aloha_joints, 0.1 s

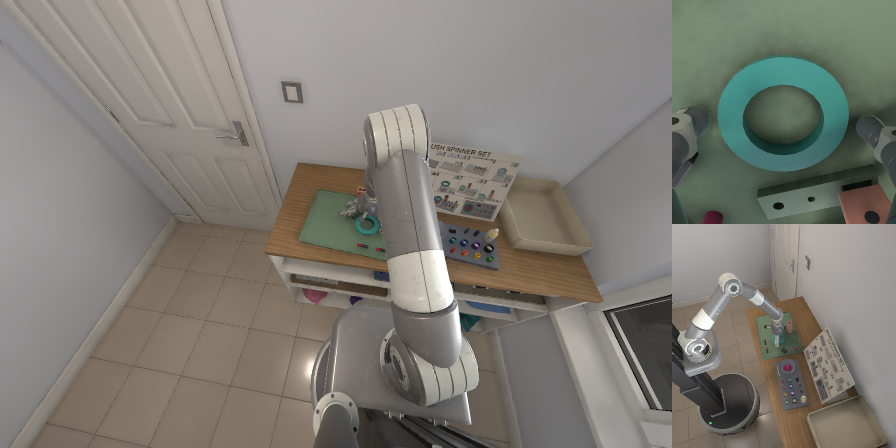R joints -22 48 -15 103 14 36 -81, 594 99 893, 1 1 -100, 44 90 2, 122, tips 0 -74 176, 30 122 159, 0 71 178, -30 125 157. Torso joints 867. Base. Camera 11 166 1724, 56 7 -83, 13 -99 0
[-0.388, 0.834, -0.265, 1.801, 0.240, 0.637, -1.420, 0.80, 0.000, -0.074, 0.176, 0.030, 0.122, 0.159, 0.000, 0.071, 0.178, -0.030, 0.125, 0.157, 0.867, 0.000, 0.000, 0.000]

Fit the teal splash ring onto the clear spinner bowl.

[-0.385, 0.842, -0.260, 1.800, 0.244, 0.626, -1.418, 0.74, 0.000, -0.071, 0.176, 0.030, 0.125, 0.157, 0.000, 0.066, 0.178, -0.030, 0.124, 0.158, 0.867, 0.000, 0.000, 0.000]
